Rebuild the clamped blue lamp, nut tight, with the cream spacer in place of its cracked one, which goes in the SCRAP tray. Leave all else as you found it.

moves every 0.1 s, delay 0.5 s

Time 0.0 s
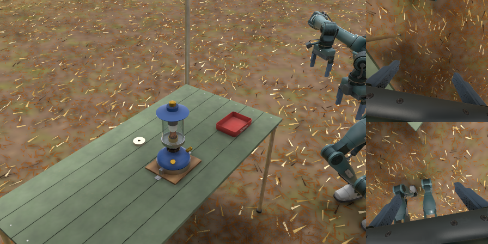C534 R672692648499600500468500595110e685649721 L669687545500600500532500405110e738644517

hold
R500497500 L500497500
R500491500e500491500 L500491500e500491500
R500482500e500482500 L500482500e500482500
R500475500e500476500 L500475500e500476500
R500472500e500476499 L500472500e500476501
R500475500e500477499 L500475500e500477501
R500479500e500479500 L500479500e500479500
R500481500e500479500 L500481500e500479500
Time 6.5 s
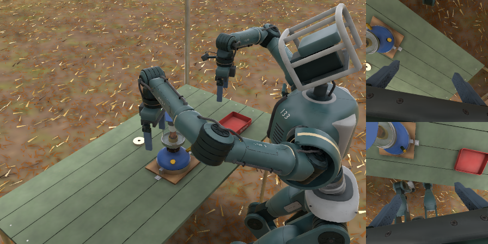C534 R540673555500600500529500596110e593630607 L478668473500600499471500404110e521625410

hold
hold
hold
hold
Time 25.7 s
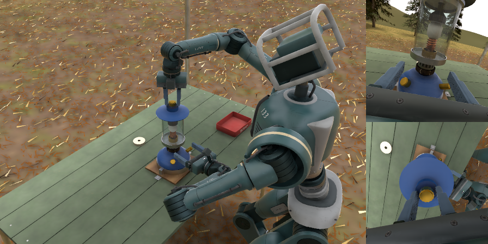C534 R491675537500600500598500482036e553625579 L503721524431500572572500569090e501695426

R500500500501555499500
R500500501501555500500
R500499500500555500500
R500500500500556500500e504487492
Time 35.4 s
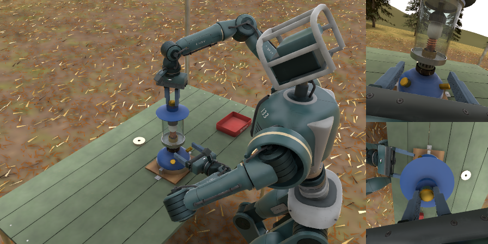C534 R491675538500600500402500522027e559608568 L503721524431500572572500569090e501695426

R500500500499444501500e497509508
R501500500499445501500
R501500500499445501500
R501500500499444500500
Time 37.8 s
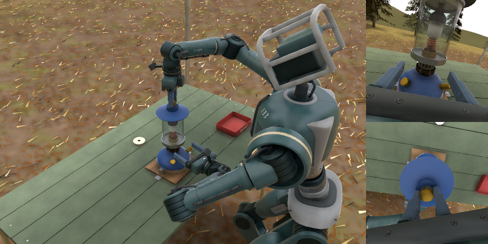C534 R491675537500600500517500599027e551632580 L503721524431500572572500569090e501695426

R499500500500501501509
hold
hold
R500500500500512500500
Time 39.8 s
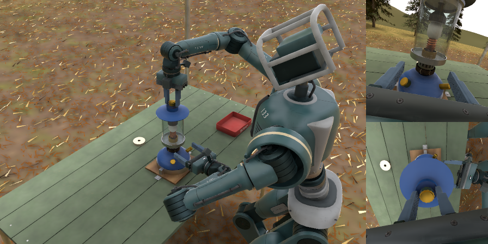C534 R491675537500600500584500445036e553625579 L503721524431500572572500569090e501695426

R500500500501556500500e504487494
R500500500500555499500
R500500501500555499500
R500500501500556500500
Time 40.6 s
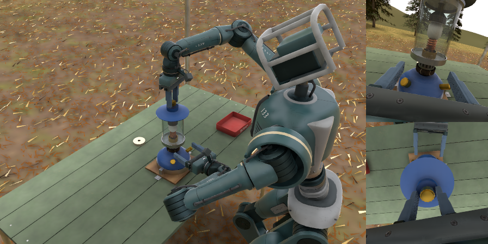C534 R491675538500600500444500417036e556616575 L503721524431500572572500569090e501695426

R500500500500556500500
R500500500500544499500
R500500500500522499500
R500500500500506500500
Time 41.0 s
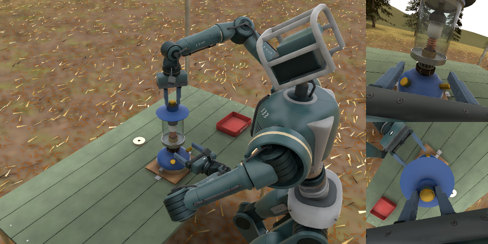C534 R491675538500600500402500482036e558612572 L503721524431500572572500569090e501695426

hold
R500500501500500500464
hold
R500500500
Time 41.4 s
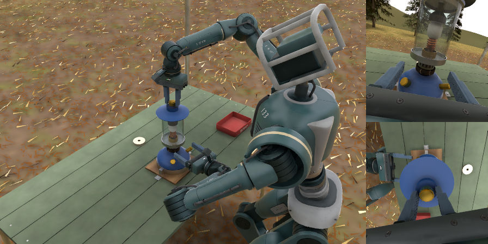C534 R491675538500600500412500548036e559607568 L503721524431500572572500569090e501695426

hold
R499500500500488500500
R499500500500467500500
R499500500500451501500
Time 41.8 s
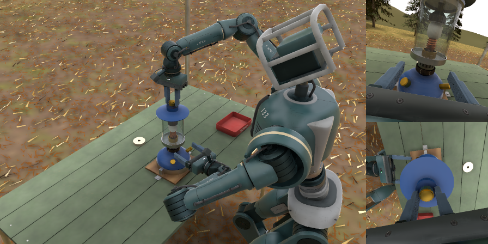C534 R491674538500600500413500550028e559607567 L503721524431500572572500569090e501695426

R500500500500445501500
R500500500500444501500
R500500500500444501500e497510508
R500500500499444501500
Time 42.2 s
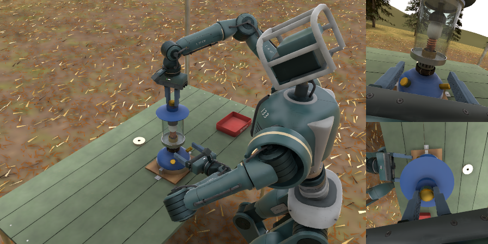C534 R491674538500600500408500539027e559607568 L503721524431500572572500569090e501695426

R500500499499444501500
R501500500499445501500
R501500500499445501500e498509507
R501500500499444501500
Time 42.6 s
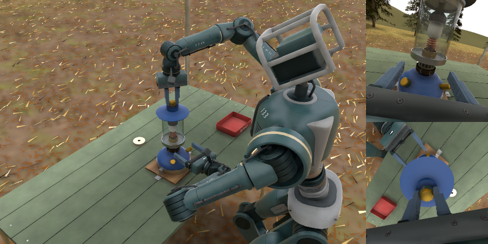C534 R491674538500600500407500463027e557612572 L503721524431500572572500569090e501695426

R501500500499444500500
R501500500499444500500
R501500500499445500500
R502500501499444500500e498507504
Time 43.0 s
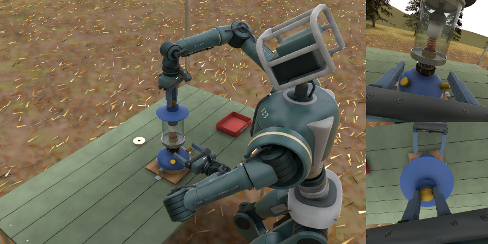C534 R490674537500600500461500408027e556617575 L503721524431500572572500569090e501695426

R501500501499444500500
R501500501500444500500
R501500501500445500500
R501500501500445500500
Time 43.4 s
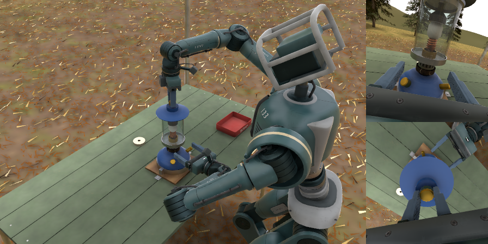C534 R490674537500600500539500408027e554621577 L503721524431500572572500569090e501695426

R501500501499445500500e499507503
R501500502499445501500
R500500502500444501500
R500500502500444501500
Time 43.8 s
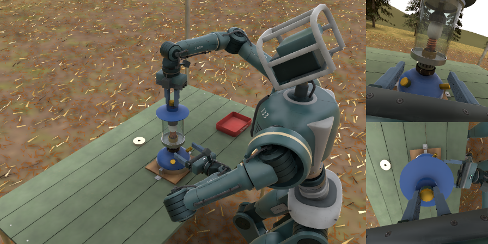C534 R491674537500600500593500463027e553624578 L503721524431500572572500569090e501695426

R500500501500445501500
R500500501500445501500e499504502
R500500501500444501500
R499499501500456500500
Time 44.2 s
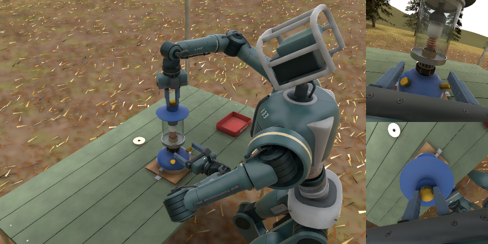C534 R491674537500600500592500540027e552628580 L503721524431500572572500569090e501695426

R499497500500478500500
R499496500500494500500
hold
hold
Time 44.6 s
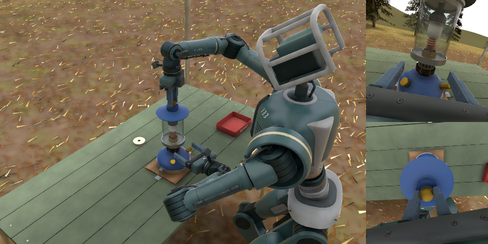C534 R491674537500600500536500593027e551631581 L503720524431500572572500569090e501695426

hold
R500492500
R500484501
R503478505500503501500
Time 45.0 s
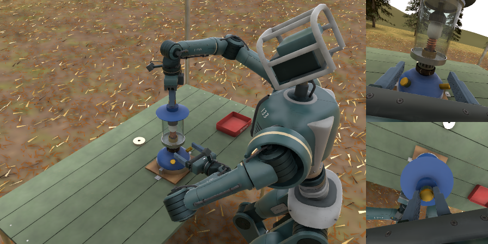C534 R491673537500600500506500600027e551632580 L503721524431500572572500569090e501695426

R508480511500506500500
R515486523500511500500
R520494533500516500500 L499500501500500500480
R523498539500518500500e529499529 L496502505
R525500540500519499500e531500528 L493505509
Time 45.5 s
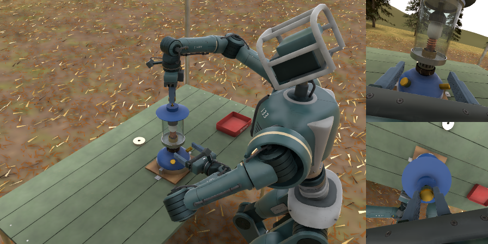C534 R491669538500600500507500600027e551631580 L503721524431500572572500569090e501695426

R524501539500519499500e530502526 L489507513
R523503538500520499500 L486507515
R522506536500520499500 L485504516
R520510533500519500500 L486502515
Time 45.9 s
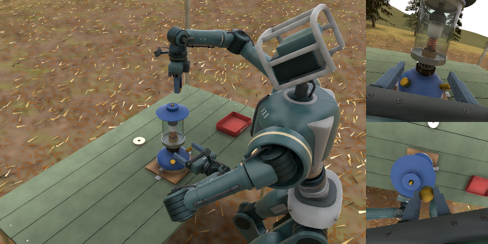C534 R497664548499600500525500597027e557628586 L503721524431500572572500569085e501695426

R517515528500519500500 L487501514
R515521525500519499500 L488500513
R512526521500520499500 L488499512
R510530517500519500500 L489499511e497495509
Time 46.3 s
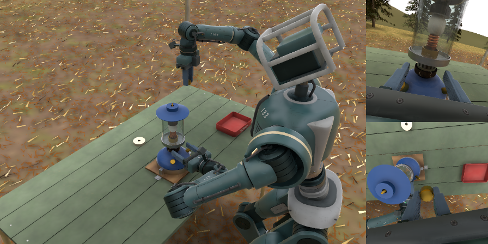C534 R507665564500600500551500586027e570629598 L498723530431500572572500569070e501695429

R507536512500519500500e515513509 L492498508
R505542508500519500500e510513507 L495497506
R502546504500520500500e506516506 L498497503
R501550503500520500500e504517505
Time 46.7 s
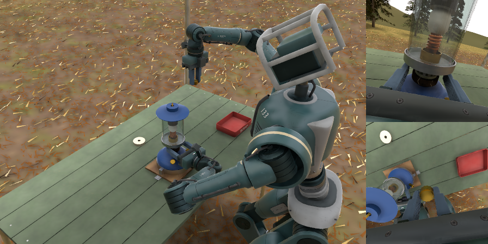C534 R514672576500600500572500569027e580634605 L492724536431500572572500569070e501695433

R500551502500519500500
R501551502500519500500
R501551502500520500500
R500551501500520500500
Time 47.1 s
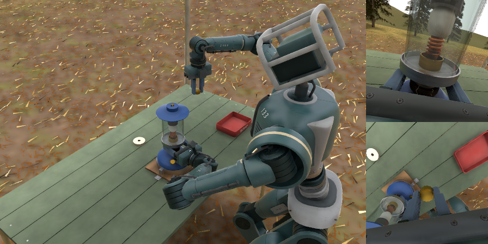C534 R517688581500600500589500546027e586640609 L489723539431500572572500569070e500693436

R500551501500519500500
R500550501501519500500
R501551502501520500500e493516498
R500549502500519500500
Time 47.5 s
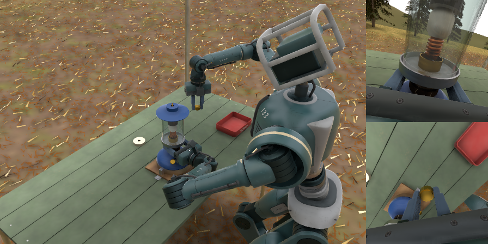C534 R517710582500600500598500520027e586647611 L489723539431500572572500569070e500693436

R500541501500515500500
R500532501500510500500
R500524501500506500500
R500518501
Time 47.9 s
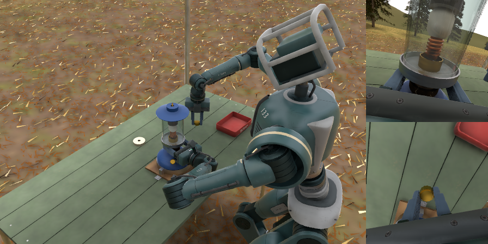C534 R518731582500600500600500491027e585655611 L489723539431500572572500569070e500693436

R500513500
R500510500
R500506500
L500500500500500500460
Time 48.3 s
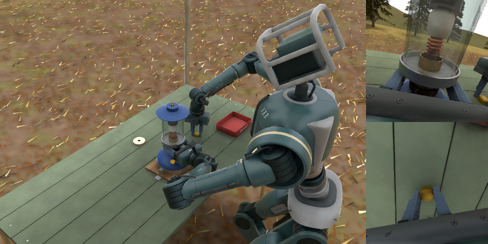C534 R518748583501600500596499472027e581662610 L489723539431500572572500569070e500693436

L499501500500500500460
R500504500 L499501500500500500460
L499500500500500500460
L500500500500500500460
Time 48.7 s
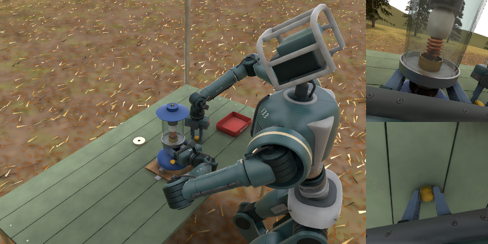C534 R518752583501600500596500471027e580665609 L490722539431500572572500569070e500693436

L500500500500500500490
R500504500500500500500 L500500500500500500490
L500500500500500500490
hold
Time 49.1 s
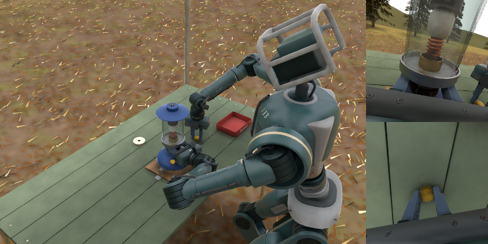C534 R518752583500600500596500471027e580665609 L489723539431500573573500569047e500693436

hold
hold
hold
R500504500500500500523
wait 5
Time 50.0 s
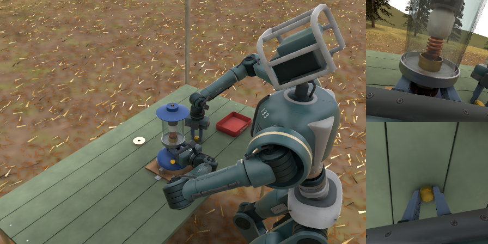C534 R518752583500600500596500471027e580665609 L489723539431500573573500569047e500693436

L500499500
L500496500
L499491500
L499484500
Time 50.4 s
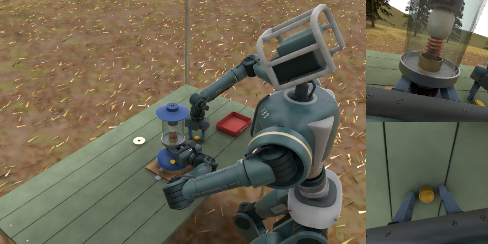C534 R518753583500600500596500471049e580665609 L489723539431500573573500569047e500693436

L500477501
L500473500
L500469500
L500466500
L500465500
L500467500e493482499
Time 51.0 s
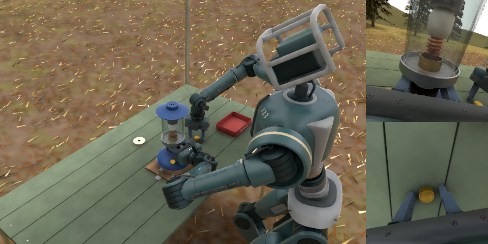C534 R518753583500600500596500471049e580665609 L489720539431501573573500569047e499692435

L500468500e494482501
L500467500e495483501
L500467500e495483499
L500467500
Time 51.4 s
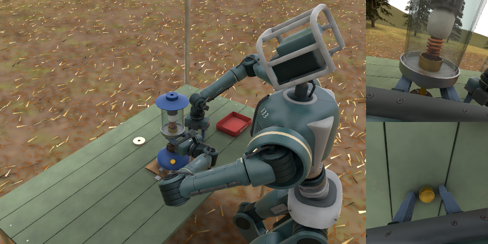C534 R518753583500600500596500471050e580665609 L489709539431501572572500569047e497687434

L501468500
L501468500
R500496500 L500468500
R500488500 L500467500
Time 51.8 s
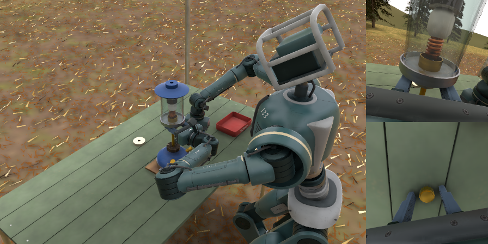C534 R518753583500600500596500471050e580665609 L489696539431501572572500569047e494679433

R500477499 L500467500
R500467498499501501500 L501467500
R498461494497502502530 L500469498
R494459487493503504500e509485504 L498471495
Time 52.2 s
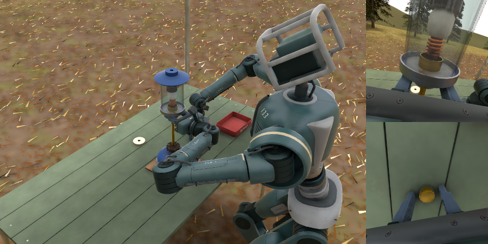C534 R518753583500600500596500471050e580665609 L489683539431501572572500569047e492673433

R491463480490505506500e508488504 L494477489
R488468475487507508500e509493504 L490485483
R487473473486508509500e510497502 L486493477
R486475472486508509500 L483497474
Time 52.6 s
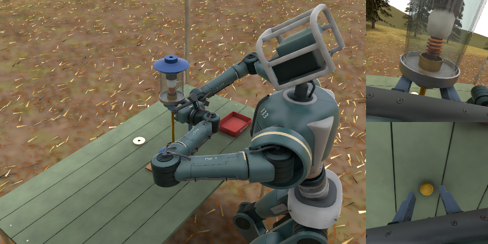C534 R518745582500600500596500471050e582662610 L489670539431501572572500569047e491665433

R486476472486508509500 L482500472e505499463
R486476472485508509500 L482501472e507498464
R486480473485508509500 L483501472e509499465
R486485474485508509500 L483501472e510498463
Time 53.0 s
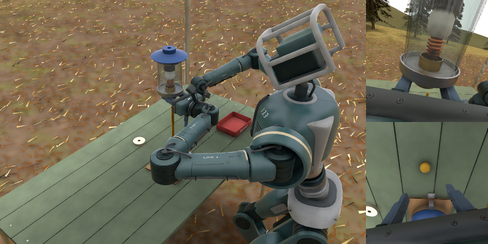C534 R514730575491599487593504464080e586657611 L487661535431501573573500569047e491660428

R485491474485508509500 L483500472
R484496474484507509500e499511499 L482501472
R483502475484507508500 L484498475
R483509476485507508500 L487500478
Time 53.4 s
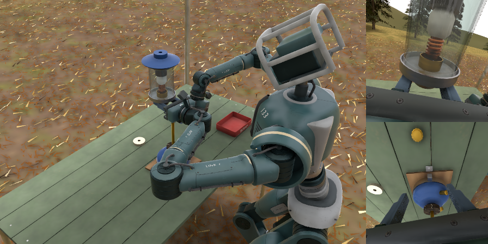C534 R508719563476592469587507452080e589657612 L480661524431500572572500569047e493659413

R485512481487506506500 L491501484
R489509487490504504500 L493499490
R494505492495502503500 L497498495
L499498498
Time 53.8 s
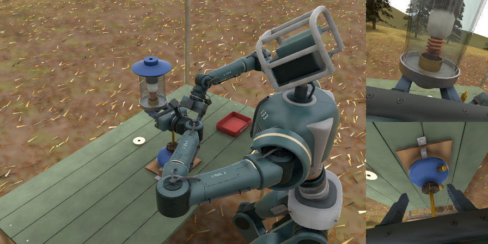C534 R502715552461579454581505441080e590660612 L472662512431500573573500569047e498659398

hold
hold
hold
hold
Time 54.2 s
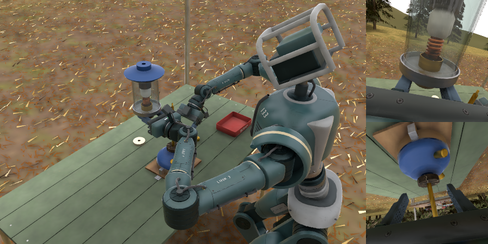C534 R496719544451566443575500434080e587666611 L468663505431500572572500569047e502659390

hold
L501498500
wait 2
R498503497499500500492
R496507494
R493510490
R492512489
R492513488
R492512489
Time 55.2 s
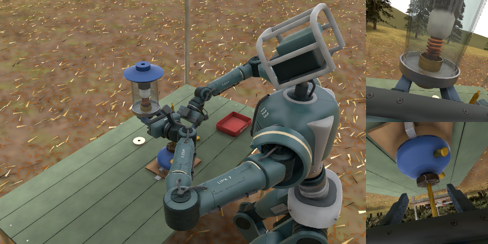C534 R496719543449565443575500434080e587667611 L468663504431500572572500569047e503659389

R494510490
R495508492
R497505496
hold
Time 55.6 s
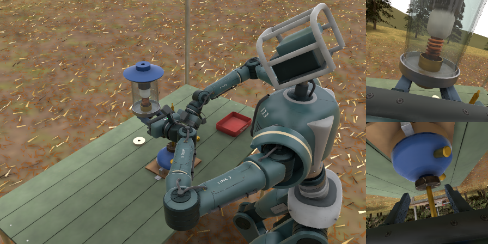C534 R493723540449564442575500434072e583669609 L468663504431500572572500569047e503659389

hold
R501499500500500500460
R500499500500500500460
R500500500501500500460
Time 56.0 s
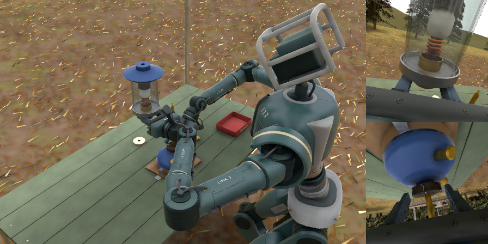C534 R490728536449564442575500434072e578671607 L468663504431500572572500569047e503659389

R500500500501500500460
R500500500500500500490
R500500500500500500490
R500500500500500500490
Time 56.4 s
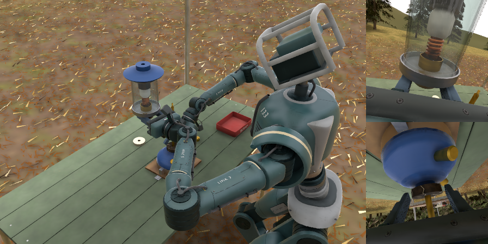C534 R490728535449564442575500434067e578672607 L468663504431500572572500569047e503659389

hold
hold
hold
hold
